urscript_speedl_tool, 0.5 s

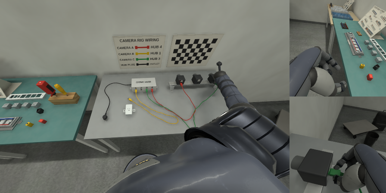R 613 589 597, 5 87 50, 100 -2 -6, 2, tips 9 35 123, 16 58 126, 6 45 63, -10 43 56, -22 42 51. L -636 438 25, -16 68 71, 98 0 21, 16, tips 15 -25 124, 15 -69 126, 6 -43 74, -10 -41 66, -21 -39 60. Base. Head -27 53. Camera 694, 0 80 60, 100 0 0

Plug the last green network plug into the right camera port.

speedl(in_tool([-0.014, 0.003, -0.011, -0.01, -0.01, 0.01]), a=5) # right
rq_move(255) # right
set_thumb([0.000, 0.000, 0.000]) # right
set_index([0.000, 0.000, 0.000]) # right
set_middle([0.000, 0.000, 0.000]) # right
set_ring([0.000, 0.000, 0.000]) # right
set_little([0.000, 0.000, 0.000]) # right
speedl(in_tool([0.000, 0.000, 0.000, 0.00, 0.00, 0.00]), a=5) # left
rq_move(214) # left
set_thumb([0.000, 0.000, 0.000]) # left
set_index([0.000, 0.000, 0.000]) # left
set_middle([0.000, 0.000, 0.000]) # left
set_ring([0.000, 0.000, 0.000]) # left
set_little([0.000, 0.000, 0.000]) # left
set_base([0.000, 0.000, 0.003])
set_head([0.00, 0.00])
